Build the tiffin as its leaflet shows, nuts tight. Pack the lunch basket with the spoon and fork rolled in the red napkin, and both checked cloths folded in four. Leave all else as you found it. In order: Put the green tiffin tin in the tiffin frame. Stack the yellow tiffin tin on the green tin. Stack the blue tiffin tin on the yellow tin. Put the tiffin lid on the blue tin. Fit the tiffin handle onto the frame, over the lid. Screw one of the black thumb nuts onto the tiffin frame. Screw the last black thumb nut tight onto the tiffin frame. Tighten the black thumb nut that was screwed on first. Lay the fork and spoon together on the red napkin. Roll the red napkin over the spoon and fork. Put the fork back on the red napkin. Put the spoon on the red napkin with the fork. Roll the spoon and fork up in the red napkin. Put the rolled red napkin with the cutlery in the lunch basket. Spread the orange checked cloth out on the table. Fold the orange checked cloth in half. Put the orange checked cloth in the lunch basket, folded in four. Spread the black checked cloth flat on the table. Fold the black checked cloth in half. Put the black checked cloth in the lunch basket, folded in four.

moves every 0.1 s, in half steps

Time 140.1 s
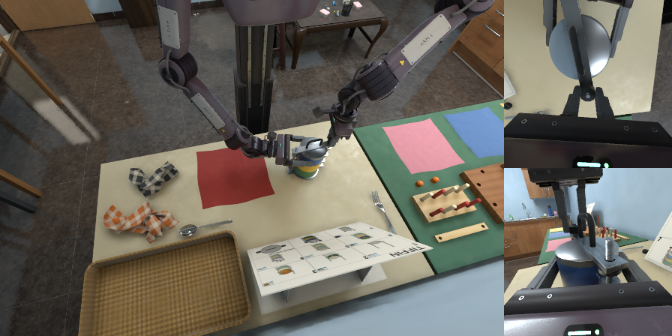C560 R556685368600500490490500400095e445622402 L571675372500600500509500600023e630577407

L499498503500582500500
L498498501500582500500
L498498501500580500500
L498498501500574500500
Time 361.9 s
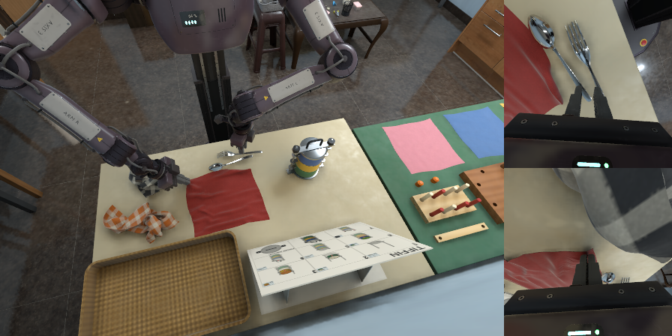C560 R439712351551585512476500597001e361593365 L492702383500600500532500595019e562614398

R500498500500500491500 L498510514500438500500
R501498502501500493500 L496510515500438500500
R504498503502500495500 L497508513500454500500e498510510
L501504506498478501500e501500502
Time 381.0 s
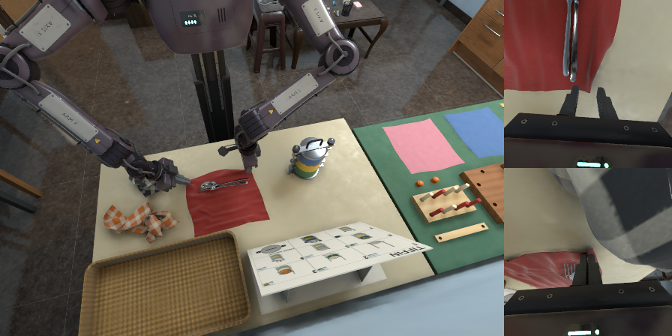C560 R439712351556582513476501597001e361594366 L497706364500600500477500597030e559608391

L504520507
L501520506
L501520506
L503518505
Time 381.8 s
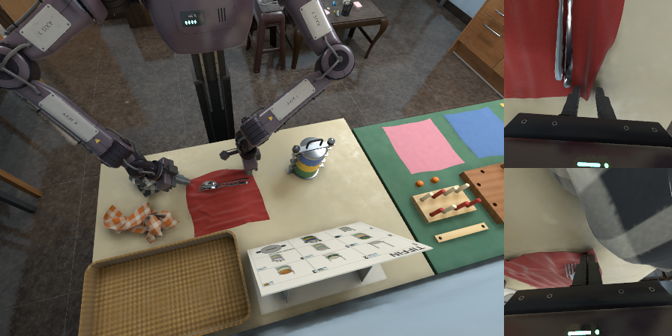C560 R439712351556582513476501597001e361594366 L497714365500600500477500597026e558611392

hold
hold
L502500504500500500494
hold
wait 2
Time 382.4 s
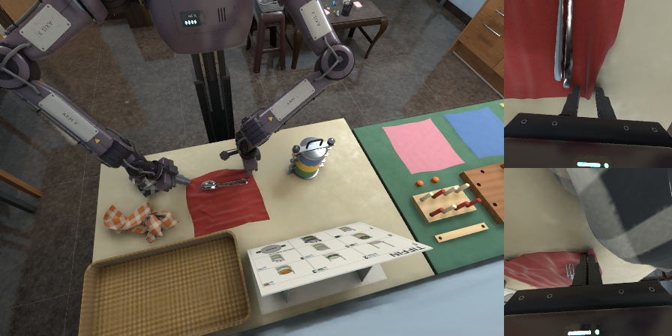C560 R439712351556582513476501597001e361594366 L497714365500600500477500597022e558611392

hold
hold
L501498502500500500492
hold
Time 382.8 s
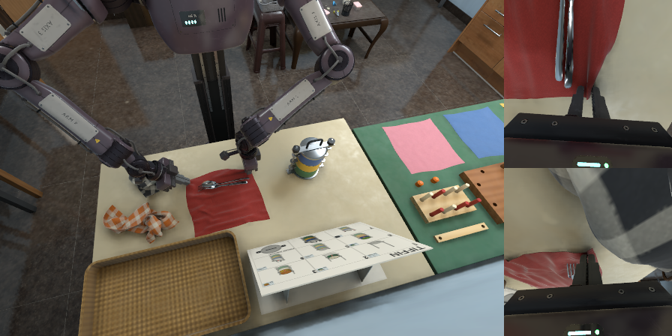C560 R439712351556582513476501597001e361594366 L497714365500600500477500597012e558611392

hold
hold
L501500502498500501495
hold
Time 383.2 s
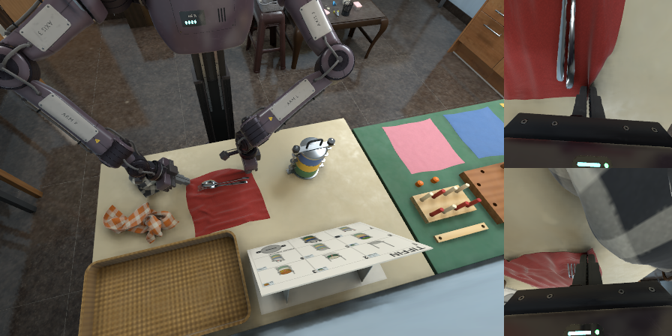C560 R439712351556582513476501597001e361594366 L497714365500600500476500597004e558611392

L502500504500500500504
hold
hold
L501498502500500500495
hold
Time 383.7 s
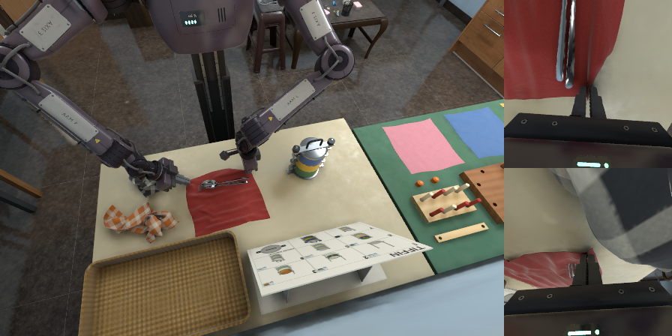C560 R439712351556582513476501597001e361594366 L497714365500600500476500597006e558611392

hold
hold
hold
hold
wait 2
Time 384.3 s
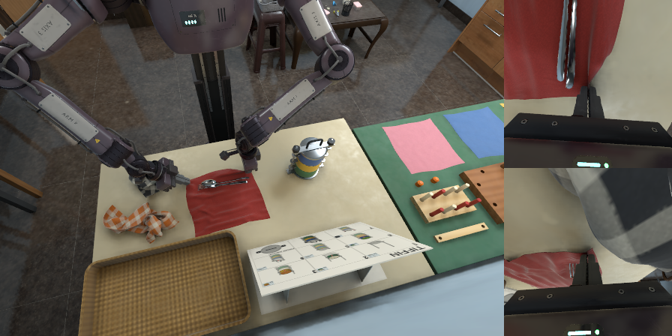C560 R439712351556582513476501597001e361594366 L497714365500600500476500597002e558611392

R504492498497502513500 L503492501
R505486493495502522500 L503484496
R508480489494500525500 L505480491
R505476488494500528500 L506480490
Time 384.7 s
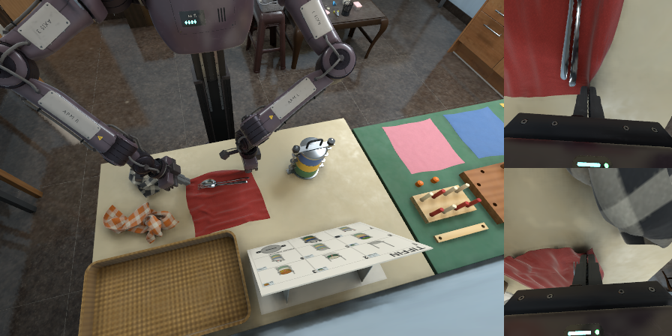C560 R440710350544589511477500597001e362592364 L498711364500600500476500597002e559610392

R505474484494500528500 L505480488
R505476482494500528500 L504482485
R505480482493500526500 L505484484
R505482479493500526500 L507484483
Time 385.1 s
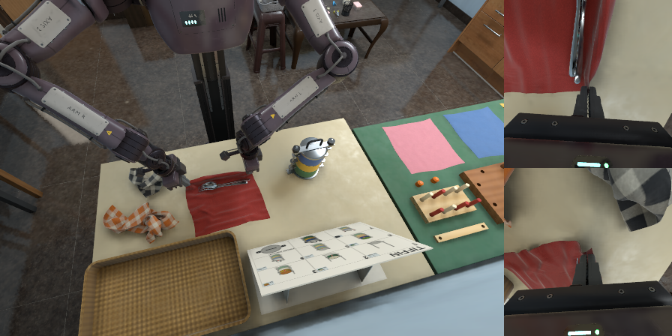C560 R441705345525597506477500597001e368589358 L499708360500600500476500597002e559608391

R506486477494500525500 L506488481
R508490476495500522500 L505492484
R505494487497500513500 L503494492
hold
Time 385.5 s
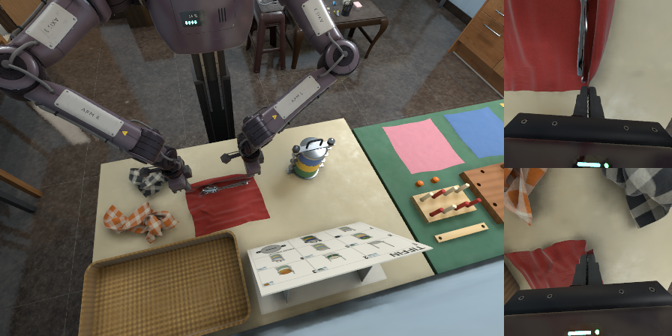C560 R442703340511599503477500597001e377588353 L500706356500600500477500597002e559607390

R499498503498500501500
hold
L501500502
R501500502
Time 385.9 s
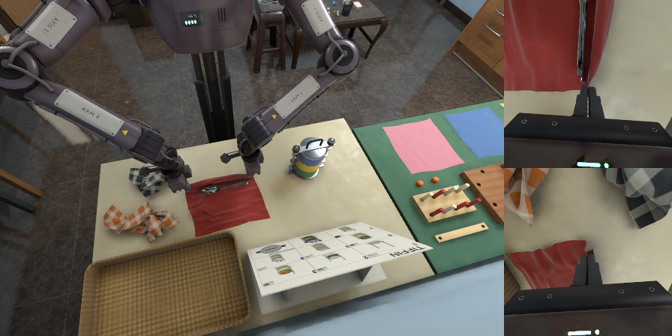C560 R442702341510599502477501597001e377588353 L499706356500600500476500597002e559607390

hold
hold
R500502504
hold
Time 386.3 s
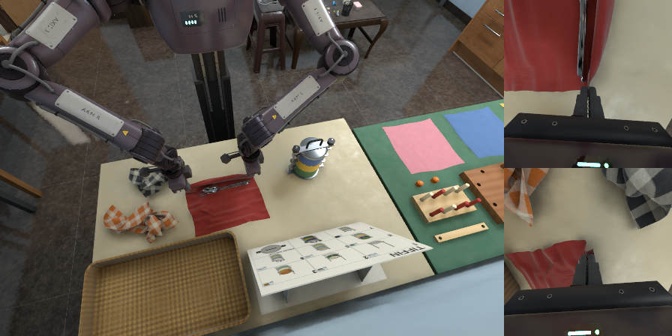C560 R442703341510599502477500597001e377588353 L499706356500600500476500597002e559607390

hold
hold
hold
R504500489513500503500 L504498494511502504500
R505504479523500506500 L505500484523502506500
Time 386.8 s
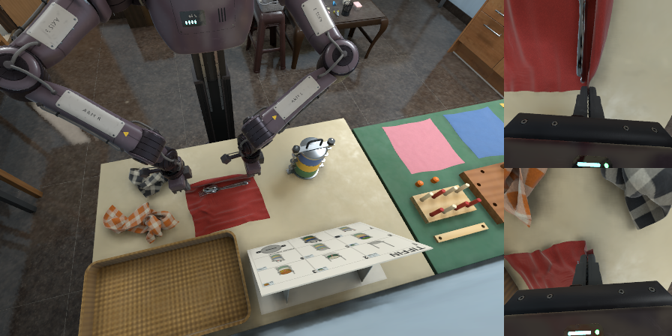C560 R442703340509599506477497597001e379588352 L500706356499600503477497597002e558607389

R508508476526500507500 L505504479528500506500
R507512479526500507500 L506506481527500505500
R505516482526500507500 L504508485525500506500e446494471
R502518486526500507500 L504510489525500506500e432492467
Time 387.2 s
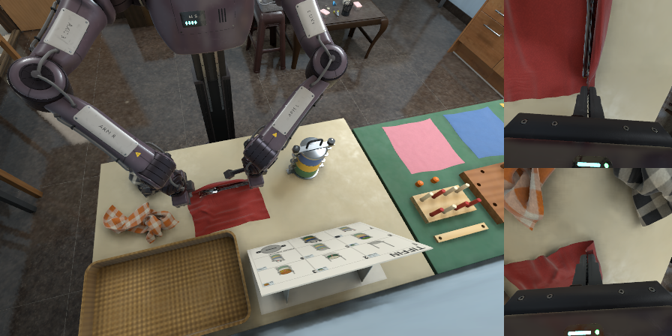C560 R443706334504597526477476594001e392591348 L501708351494597524478475594002e548606383

R502520490525500506500 L504512494525500506500e419494466
R505516491524500504511 L503508492523500506510e404496469
R504510494515500504500 L502502490515500504500e422494483
R502502495504500503519 L503498492503500501518e462496490
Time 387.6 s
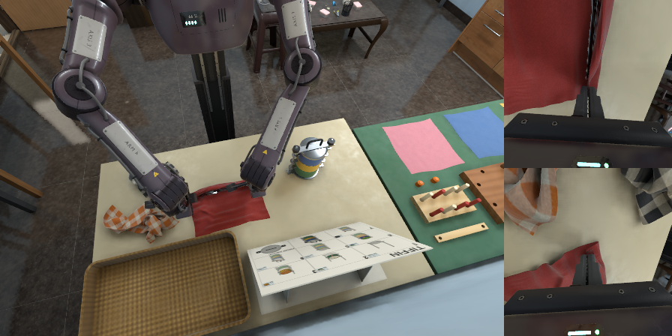C560 R444710332501591542479459589001e407597347 L501710349491591540479459589002e532605378

R500500496496500500500 L504496496495500498500e494498496
R503502492490500498500 L506498495492500497500e504494500
R502504490487500497500 L506502490487500497500e515492499
R503504487483500497500 L505502487483500497500
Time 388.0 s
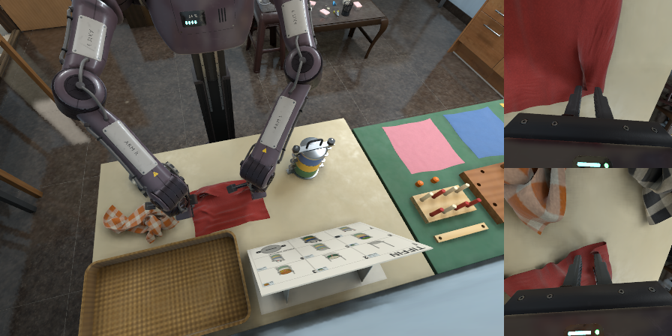C560 R444711330502593537478464591020e405596347 L502710346492594534479465591020e534603377

R505504487478500495500 L506504486479498495500
R505502487474500493500 L505504484475498494500
R503502487474500493500 L505504484472500494500
R504500489472502494500 L505502484472500494500
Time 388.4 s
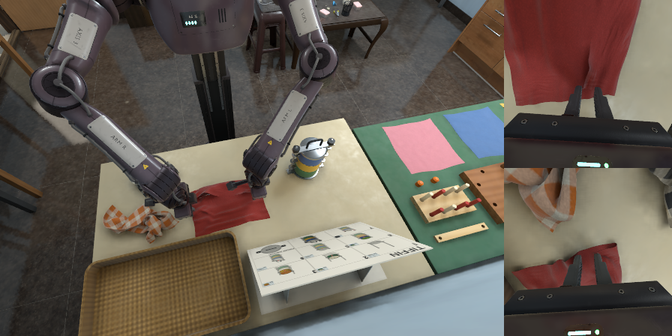C560 R445712326506598519477482596020e396594348 L503711342496598517477483596020e543602379

R505496488472500494500 L505500484472500494500
R505492488475500494503 L505496484475500494503
R504484489485500496503 L505486487485500496500
R504472489495500498506e499478494 L505472487496500500506
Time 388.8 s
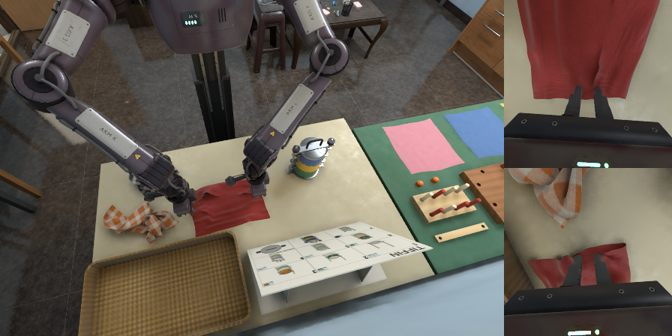C560 R446711323510599502477500597020e389592349 L504710338500600500477500597020e549600381

R509454482499500503500e513472489 L509454478
R514442475499500507510 L514442469500500500510
R518442469498500510500 L516444465
R520450463498500510500 L517452463
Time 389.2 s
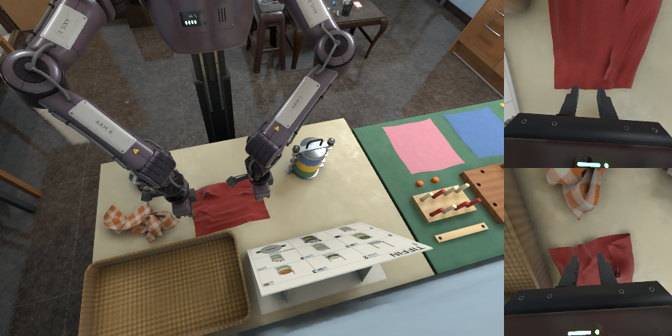C560 R448700317506600501477500597030e392586347 L506699331500600500477500597030e551594380

R521462461498500510500 L518462460
R518474464498500510500 L516474465
R512486479 L510486479
R503494496
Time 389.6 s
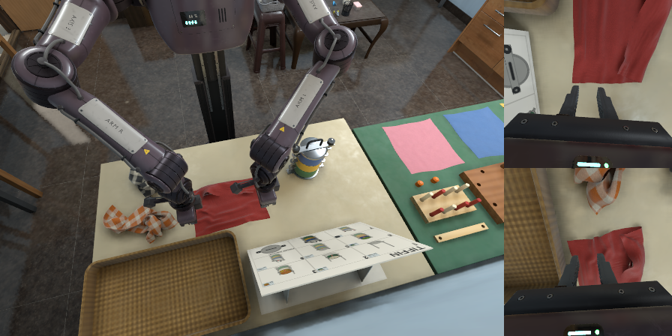C560 R452694310500600500477500597030e400583344 L510693323500600500477500597030e549591378

L499498503
hold
hold
hold
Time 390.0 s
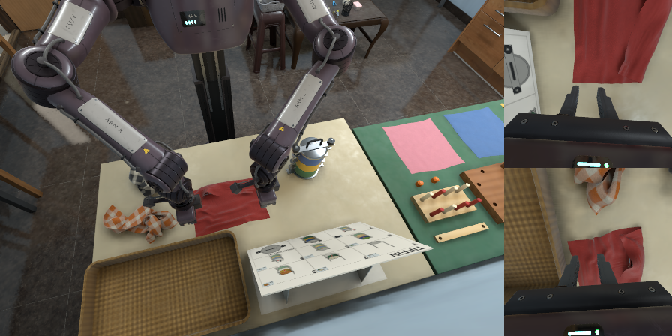C560 R452693310500600500477500597030e400583344 L510693323500600500477500597030e548591378

R504514496 L504516498
R508528489 L506532495
R507534488 L508538494
R506532486 L507536492
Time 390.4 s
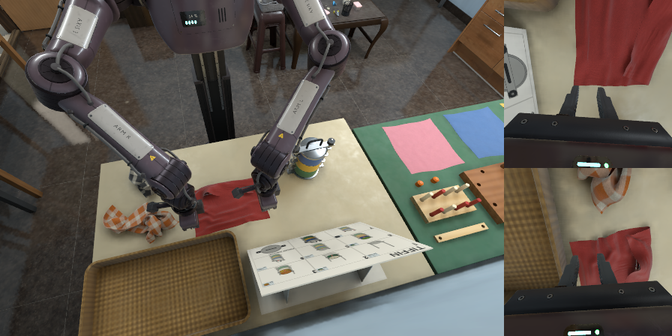C560 R453699307500600500477500597030e404587345 L511699322500600500477500597030e545594377

R507532488 L506536495
R507532488 L506534495
R504532494 L504532498
R500532500 L501528502
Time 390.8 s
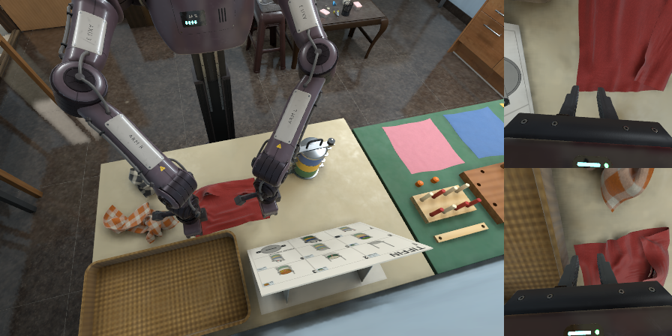C560 R455707304500600500477500597030e411592346 L512707320500600500477500597030e540599377

R499532503 L502528504
R500532504 L501526502
R499522503 L500518504
R499512503 L500512504
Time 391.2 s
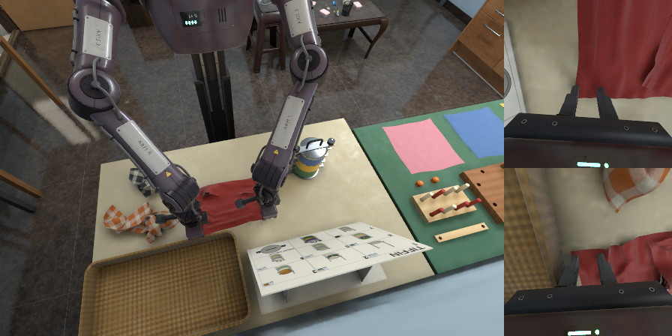C560 R455714304500600500477500597030e414597347 L512713320500600500477500597030e536603378

R501506502 L499508503
R500506504 L500506504
R499504503
hold
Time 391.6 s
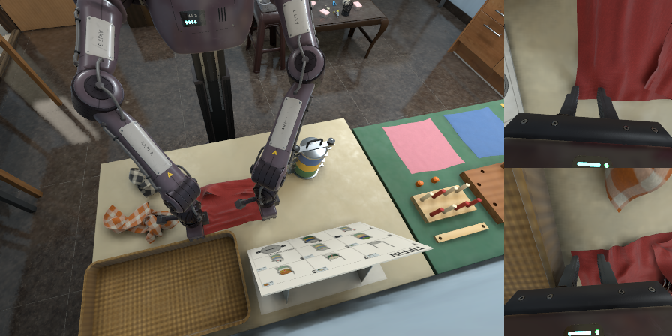C560 R455715304500600500477500597030e415598347 L512715320500600500477500597030e535603378

hold
R500504504500500500494 L502502504500500500494
hold
hold
hold
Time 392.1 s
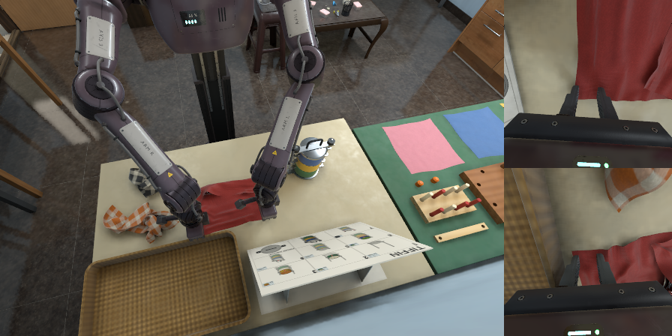C560 R455715304500600500477500597024e415598347 L512715320500600500477500597028e535603378

hold
hold
R497504504500498500495 L500502504500498500496
hold
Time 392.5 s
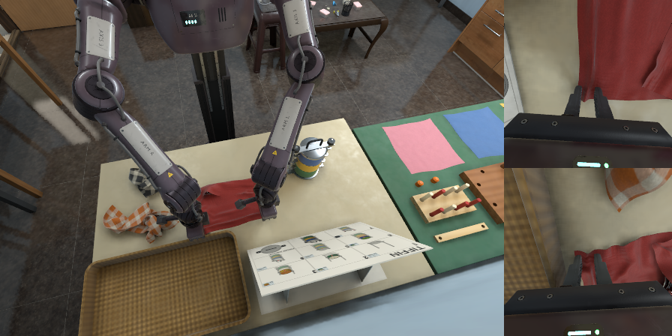C560 R455715304500600500477500597020e415598347 L512715320500600500477500597020e535604378

hold
R498504505500500500496 L500502504500500500495
hold
hold
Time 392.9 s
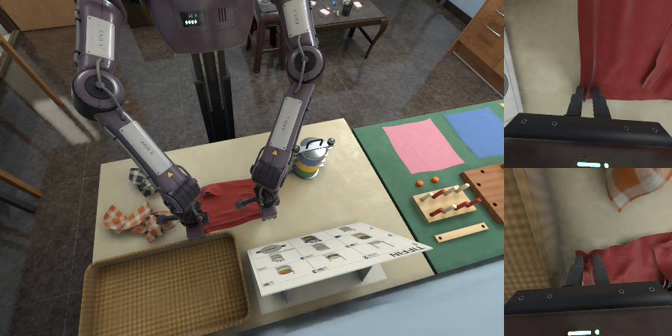C560 R455715304500600500476500597016e415598347 L512715320500600500476500597016e535604378

R498504505500500500495 L502502504500500500495
hold
hold
R499504503500500500496 L500502504500500500497
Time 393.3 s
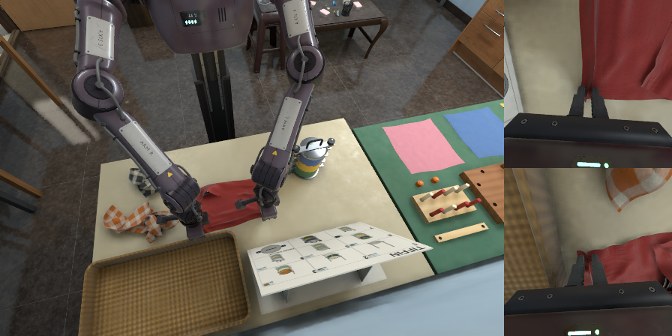C560 R455715304500600499476501597011e415598347 L512715320500600500476500597011e535604378

L500502504500500500497
R498504505500500500503
R498504505500500500495 L501502506500500500495
hold
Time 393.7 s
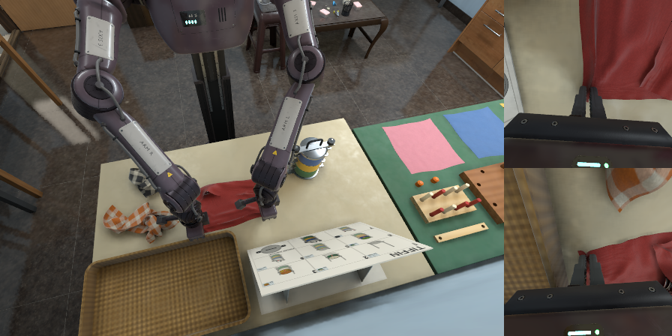C560 R455715304500600499477501597005e415598347 L512715320500600500477500597006e535603378

hold
hold
hold
hold
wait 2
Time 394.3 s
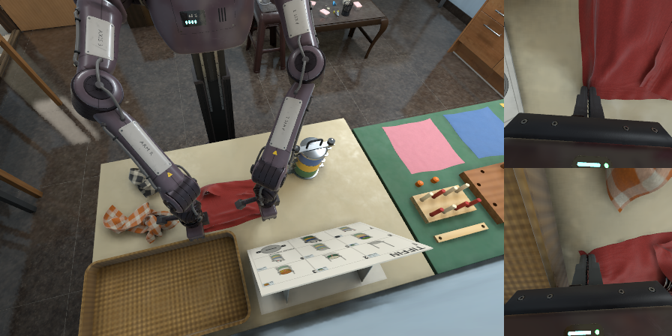C560 R455715304500600499477501597002e415598347 L512715320500600500477500597002e535603378

R496490511 L500492509
R495476516 L500480513
R494466519497500499500 L499472516
R494462523493500499500 L496470520496500500500e533476499
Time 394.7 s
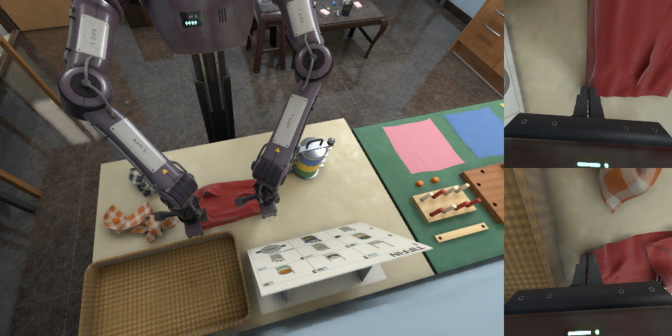C560 R454711306500600499476501597002e409594346 L512711322500600500476500597002e540601378

R493460526492500497500 L495470521493500499500e535478503
R493462526492500497500 L497472521492500497500
R494468525492500497500 L495474522493500499500
R494474525495500498500 L495474522493500499500
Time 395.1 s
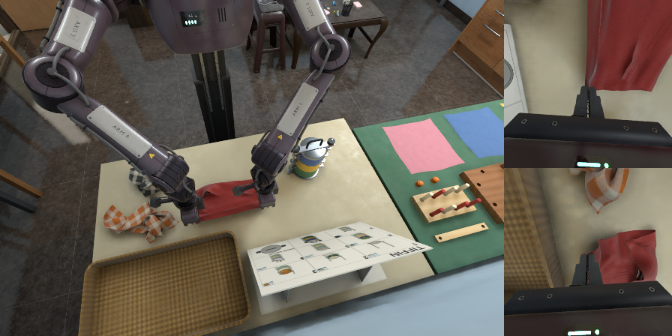C560 R453703312502600492477508597002e398588346 L510705326501600494477506597002e549597380

R494476525495500498500 L494474525493500499500
R494476528493500499500 L494474528495500498500
R493474526 L494472529494500496500
R493476526496500500500 L494474529492500497500
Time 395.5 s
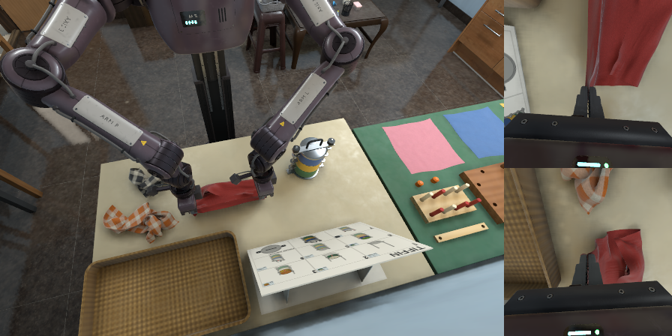C560 R451697317503599488477512596002e392584346 L509699331503599489477511597002e556594382

R493480530495500498500 L494480528493500499500
R492484533493500499500 L493486526495500498500
R492486533493500499500 L493490526495500498500
R492486533495500498500 L493490526496500500500
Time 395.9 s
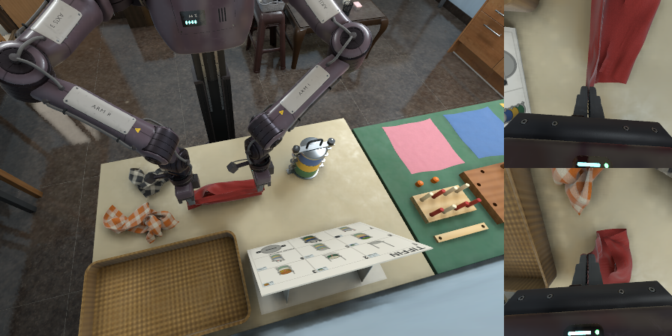C560 R449694324504598483477517596002e386583348 L507696337504599484477517596002e560593384

R492486533495500498500 L495490527496500500500
R491488536495500498500 L494490525495500498500
R491496536496500500500 L494492528495500498500
R492504533494500501500 L493494530495500498500
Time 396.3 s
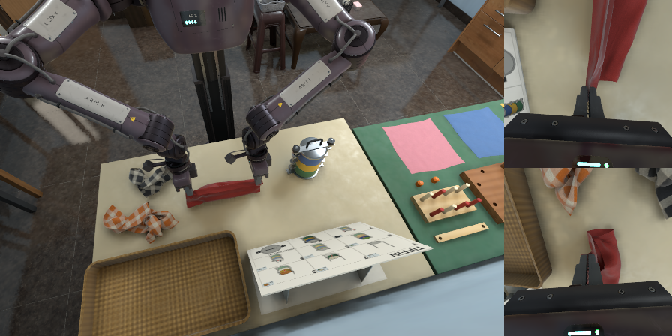C560 R447692331505598479477521595002e381582350 L506694342505598480477520595002e563593386

R492508533493500499500 L492500533495500498500e504502503
R492508533495500498500 L491506536495500498500e504504503
R492508533495500498500 L491508536493500499500e503508505
R492508533493500499500 L492510538493500499500e503508505
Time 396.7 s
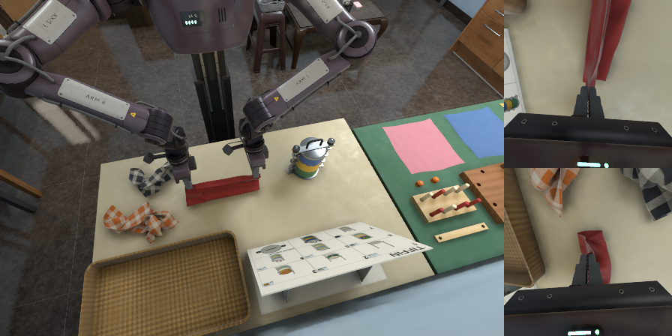C560 R446694338506597475477526594002e379584351 L504695350506597476477525594002e564594387

R493514530493500499500 L493514535492500497500
R494520529495500498500 L494518532492500497500
R494522528495500498500 L491522531493500499500
R493520526495500498500 L493522530493500499500
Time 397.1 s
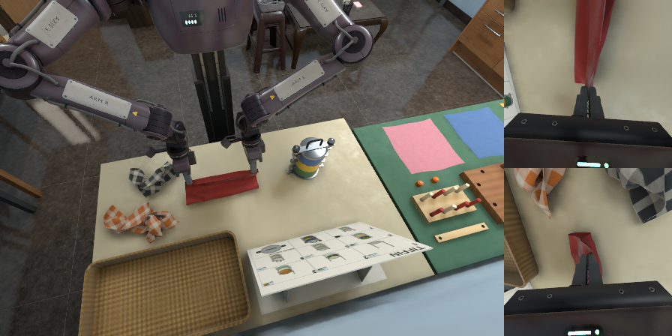C560 R444698344507595470478530593002e377587352 L502699357507595470477530593002e564597389

R493520526495500498500 L494522528493500499500
R494522525493500499500e487528513 L494522525493500499500
R494526525493500499500e489532514 L495522522495500498500
R495528522495500498500e497524508 L495522518
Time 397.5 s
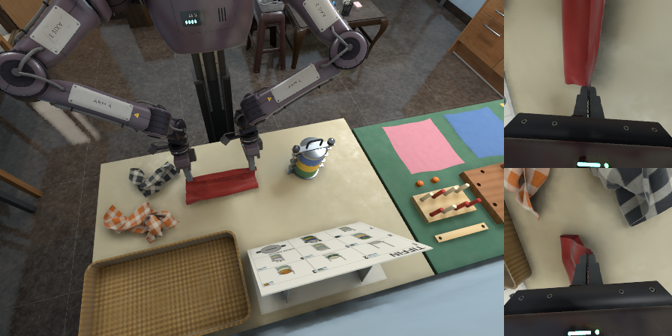C560 R443703349508594466478535591002e375592355 L501704362508594466478535591002e563601390

R496530520495500498500e498524510 L496520515496500500500
R496528520e494528514 L498518514
R497516513497500499500e494516510 L499512512497502499500
hold
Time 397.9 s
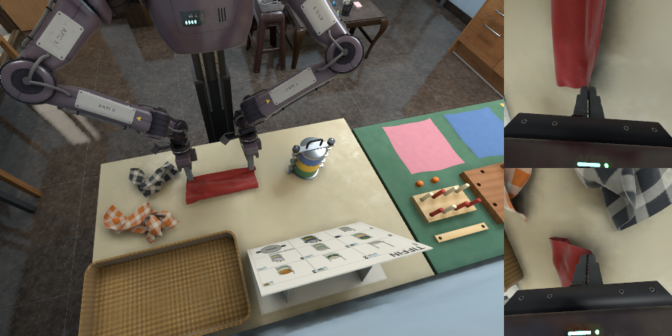C560 R442709353509593464478537590002e374597357 L500708365509593464478537590002e562603390

L501498502500500500500
R501498502
hold
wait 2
R501498502
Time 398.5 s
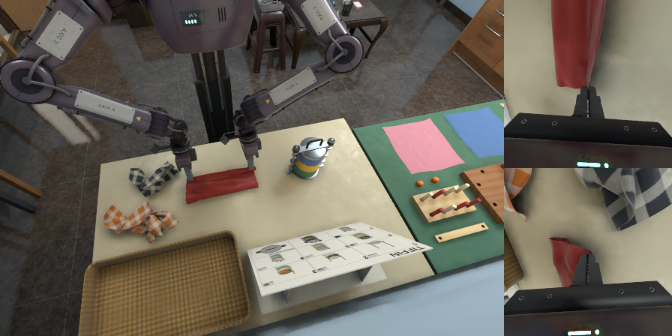C560 R442709353509593464478537590002e374597357 L500708365509593464478537590002e562603390

hold
R501498502
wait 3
R499506503 L499506503
R499512503 L499514503
